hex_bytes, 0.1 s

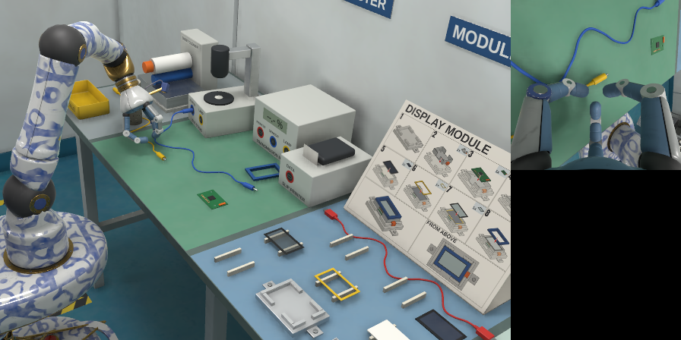R -230 802 1455, 46 81 -37, -22 -29 -93, 24, tips 0 -20 133, 17 10 133, -18 10 133. Base. Camera 847, 3 52 85, 100 -6 0

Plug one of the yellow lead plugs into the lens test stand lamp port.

7EF7F8867800800800D42800800800800800800800800800800800800
